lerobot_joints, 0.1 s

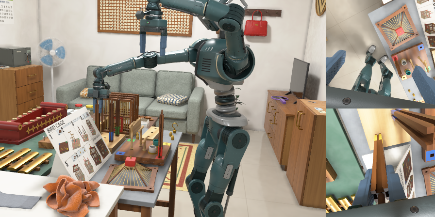R joints 82 10 -106 27 -71 70 -51, 654 -174 228, 6 13 -99, -91 41 0, 20. L joints 147 45 -130 80 -55 101 -126, 460 330 597, 0 0 -100, 48 -88 0, 110. Torso joints 495. Base. Camera 714 1606 689, -23 -94 -24, -97 22 5
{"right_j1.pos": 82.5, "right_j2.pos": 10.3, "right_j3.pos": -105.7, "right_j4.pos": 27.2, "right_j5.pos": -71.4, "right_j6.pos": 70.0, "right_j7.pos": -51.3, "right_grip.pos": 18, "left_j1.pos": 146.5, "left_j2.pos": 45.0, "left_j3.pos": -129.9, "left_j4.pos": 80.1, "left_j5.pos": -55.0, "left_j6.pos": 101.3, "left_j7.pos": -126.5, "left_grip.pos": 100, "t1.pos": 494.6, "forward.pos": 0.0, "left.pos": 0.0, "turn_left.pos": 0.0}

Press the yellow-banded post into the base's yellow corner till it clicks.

{"right_j1.pos": 84.3, "right_j2.pos": 11.8, "right_j3.pos": -105.7, "right_j4.pos": 30.3, "right_j5.pos": -71.6, "right_j6.pos": 70.9, "right_j7.pos": -49.7, "right_grip.pos": 0, "left_j1.pos": 146.6, "left_j2.pos": 45.1, "left_j3.pos": -129.9, "left_j4.pos": 80.2, "left_j5.pos": -55.0, "left_j6.pos": 101.3, "left_j7.pos": -126.4, "left_grip.pos": 100, "t1.pos": 494.6, "forward.pos": 0.0, "left.pos": 0.0, "turn_left.pos": 0.0}
